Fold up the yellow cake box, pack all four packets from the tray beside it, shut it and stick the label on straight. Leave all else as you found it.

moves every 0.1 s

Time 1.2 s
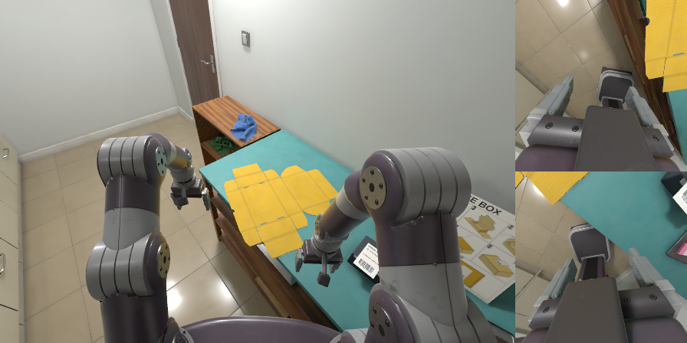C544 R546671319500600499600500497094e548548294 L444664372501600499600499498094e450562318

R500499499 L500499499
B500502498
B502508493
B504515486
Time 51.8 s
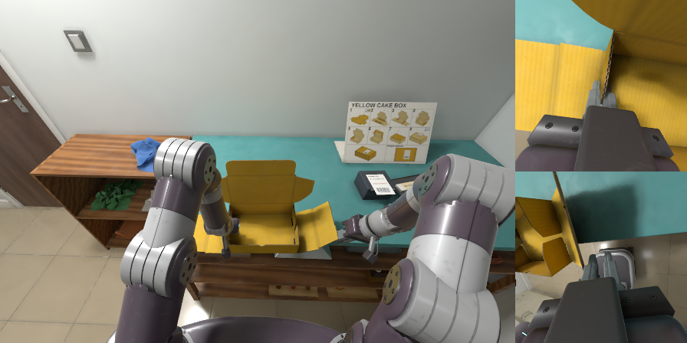C544 R568668344460589523591541497014e574557300 L476683363502588548600499497007e470564321

R475464511499500501500
R472472511500499501515
R470481511
R468488512501501501516 L500506498
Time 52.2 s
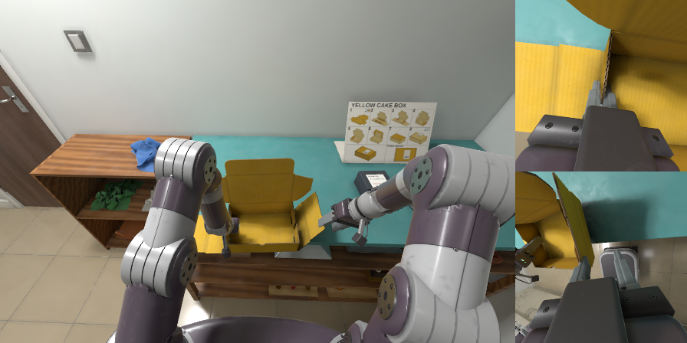C544 R557656348460589521591541499044e565550296 L475683363501588547600500498007e471564321

R467494515501503500500
R469499519502504499516
R470505522
R471511521502505501509
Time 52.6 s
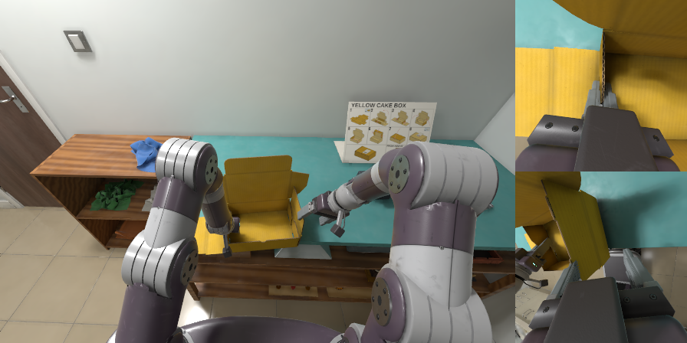C544 R544656355461589522592540501075e559550299 L475684363499589546600501499008e471565321

R474517519
R477519516
R482518513500502499500
R486516511500501498489
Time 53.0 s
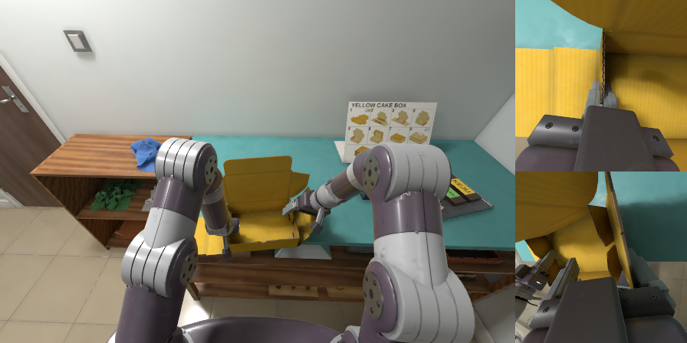C544 R535663362462590523592539497085e554556306 L475683363500588547600501499008e471564320

R487513509
R488513507501500499493
R491510504
R491513504501500501496
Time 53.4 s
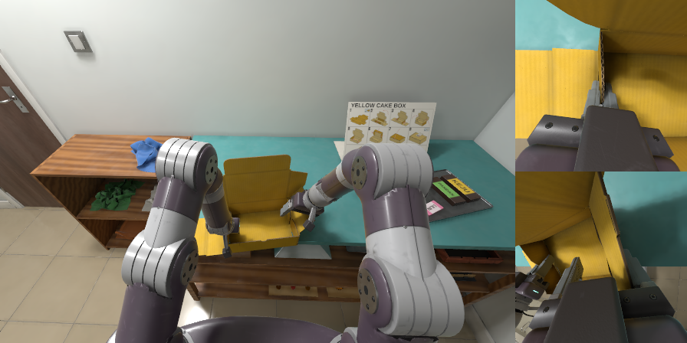C544 R533666364466591523594535497070e551557309 L475684363500589546600501499009e471565321

R492518504501500500500
R492523503501500498488
R492527503500500495500
R492527502500500493482
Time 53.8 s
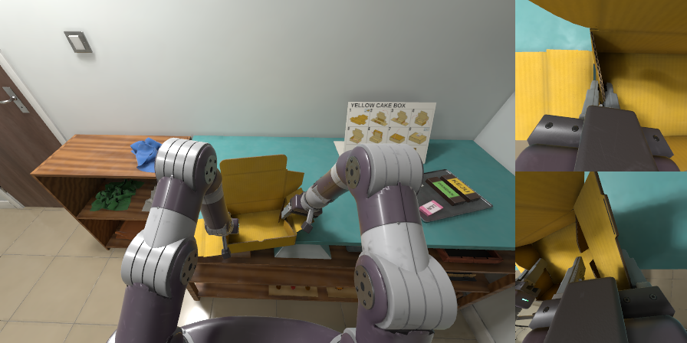C544 R534670365473594522596529497062e549559312 L474684363500588547600501499013e470565322

R493524502501501491500
R494521502502501489481
R493523502502502487500
R498500501500500501500 L498500501500500500500
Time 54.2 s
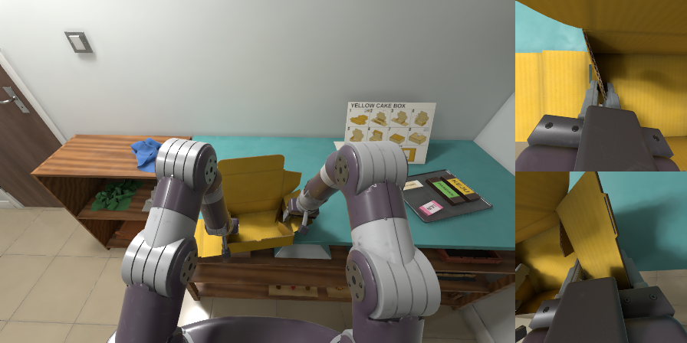C544 R535674365486597522599514499057e546560316 L474684364500588547600501499015e471565323

hold
hold
R497504502502502499500 L503501500
hold
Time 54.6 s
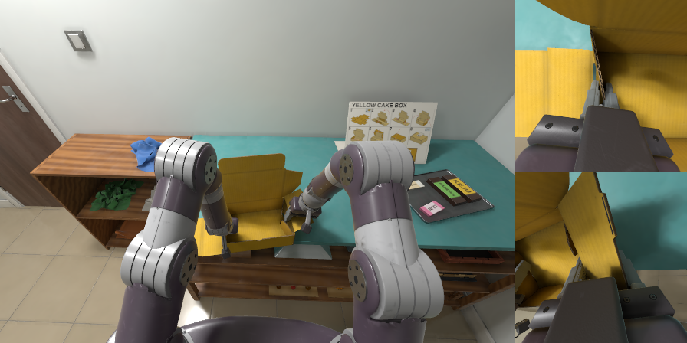C544 R536672364480596519598520499052e549559313 L474683362497588547600503501011e471564320

R498501501
R501494500502502499510
R505487498502502500514
R508480496503501500500
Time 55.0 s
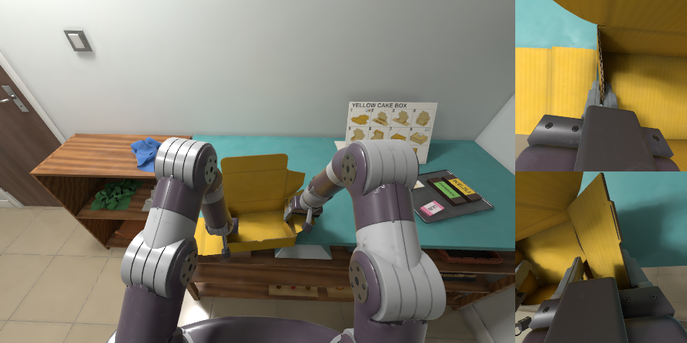C544 R537669363481596520598520498066e550557311 L474683362498589546600502500008e472564320

R509473493
R508466492
R509463492500500501489
R514464494500498502500
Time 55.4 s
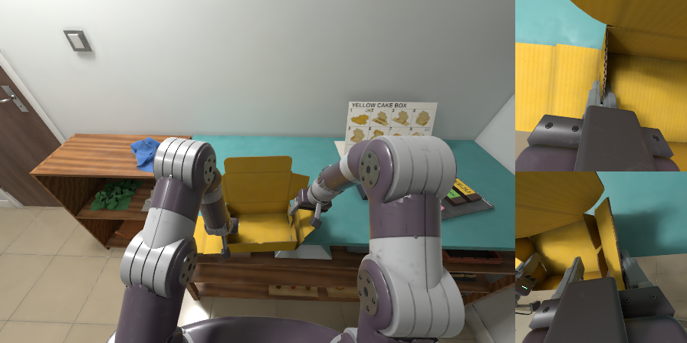C544 R541656360480596521598520498061e552549301 L474683362500588547600501499007e471564320

R519470498500496505466
R525481502499493509500 L501504499
R529489507500491512472 L501505499
R530494509500490513500 L501507500
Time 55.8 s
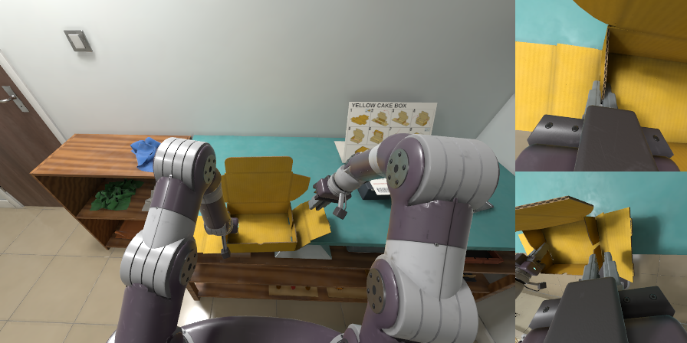C544 R550647361467592519594532507000e559548299 L474683363500588547600501499007e471564321

R525496507500492511500 L501508499500500500500
R514498504500496506500
hold
hold
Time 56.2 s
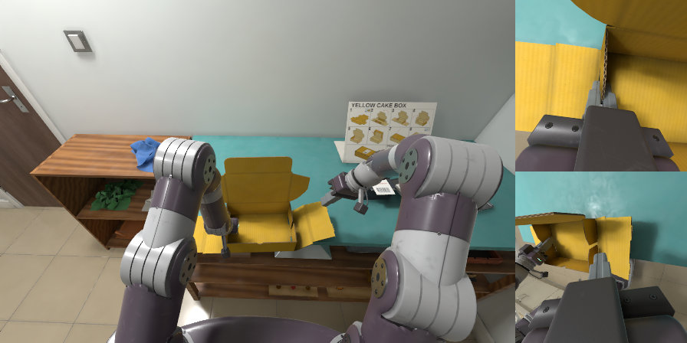C544 R557646363456588516590542514000e566551303 L474683363500589546600501499007e470564321

hold
hold
R519511497500503500500
R538523494499505500500
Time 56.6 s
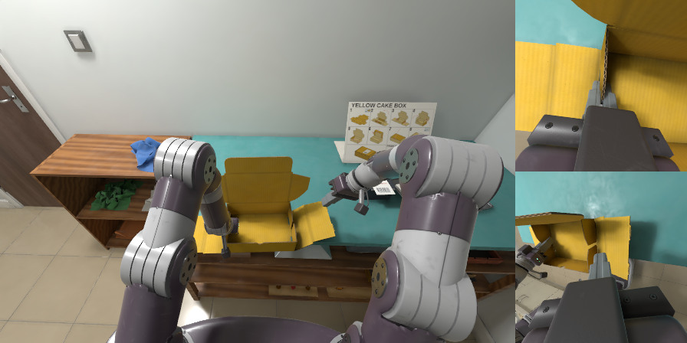C544 R560648363456588517590542513000e568552303 L475683363500589546600501499007e471564321

R543530493499506500500
R537532495499506499500 L500507500
R517535499499505499500
R496536504
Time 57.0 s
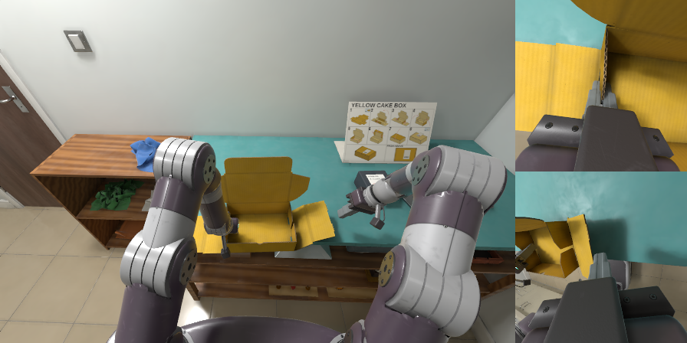C544 R574661361457588519590543505000e577560308 L474683363500589546600501498007e470564321

R485536507
R482532507
R483517504
R483499502501500499510
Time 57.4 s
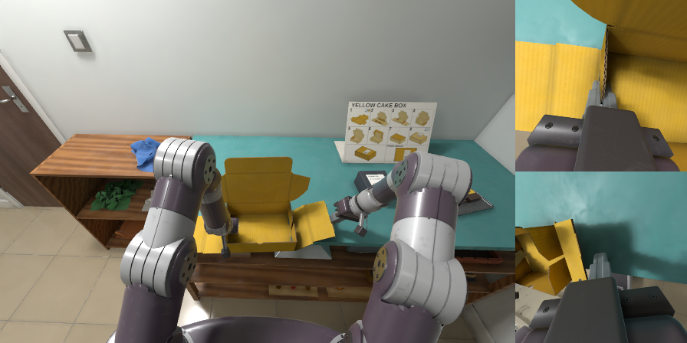C544 R568674363458589518591542504000e575567314 L474684362500589546600501499007e470564321

R481484500500500500509
R478477500500500500514
R475476500
R473479499500500500531
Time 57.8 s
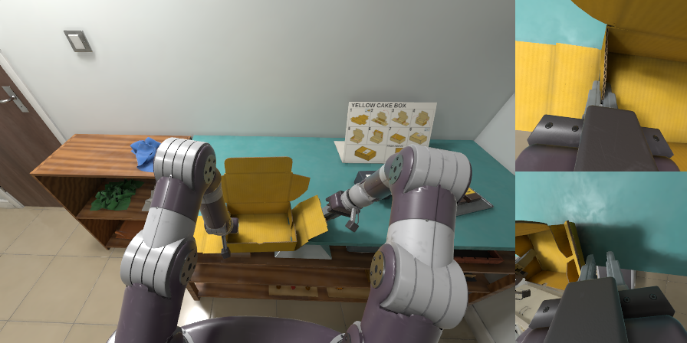C544 R559666364459589519591541504022e569561311 L474684363500589546600501499007e471564321

R471484497
R469489495500500501520
R472496496
R475500501500499502515
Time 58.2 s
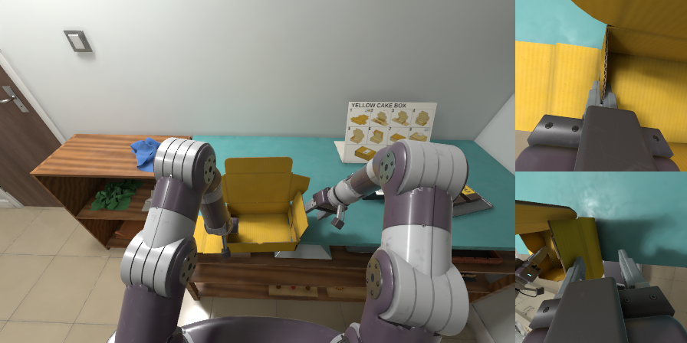C544 R547661362458589519591542504060e562556308 L474684363500589546600501499007e471564321

R477500509501500503500
R478499515501501503510
R478504512
R479509507501500501500
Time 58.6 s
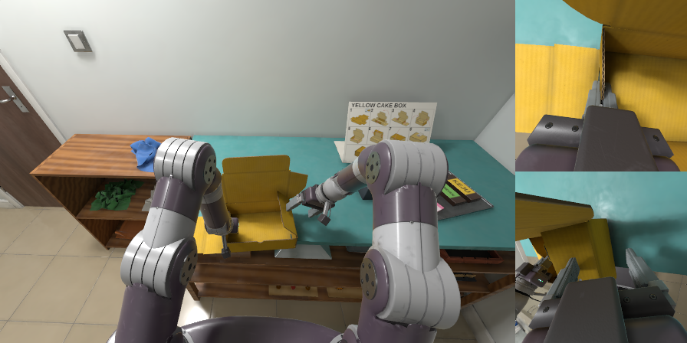C544 R538662366456587520590544504084e558558311 L474684363499589546600501499007e471564321

R487507502
hold
hold
R499500500
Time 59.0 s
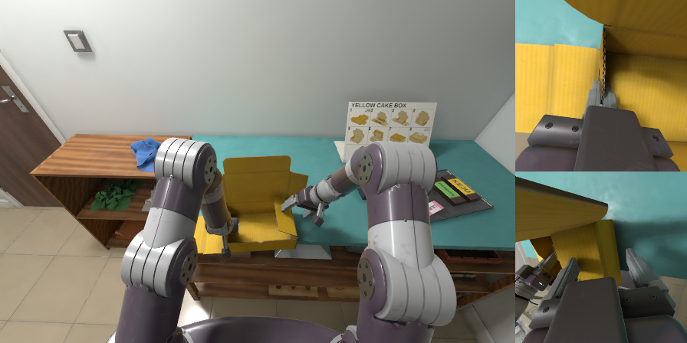C544 R535664367455587520589545504084e556559312 L474684363499589546600501499007e471564321

R497501501500500500495
R490504504500499498500
R483507506500499496488
R483507506500499495500
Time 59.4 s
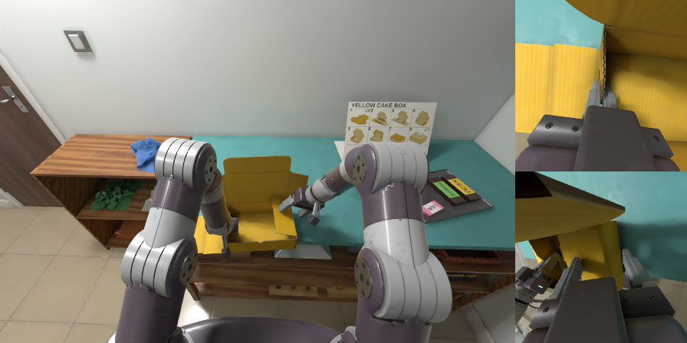C544 R531666368457588520590543505072e554560314 L474684363499589546600501500007e471564321

R488506504501500495496
R492505502501500496500
R495505501500500497500
R497508501500500497500
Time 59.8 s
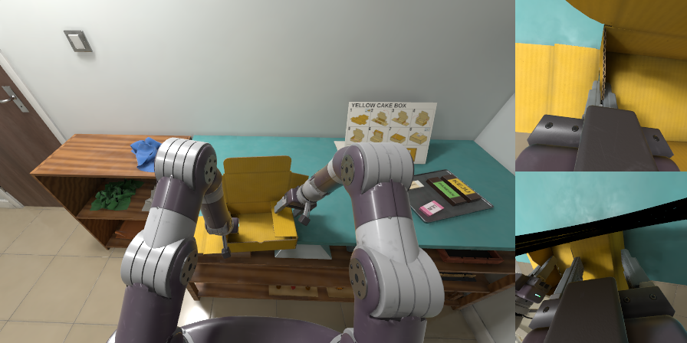C544 R527668369462590520593537506068e550561315 L474684363499589546600501500007e471564321

R499512500501500495489
R501515500501501493500
R501518500500500492487
R503517500500500489500
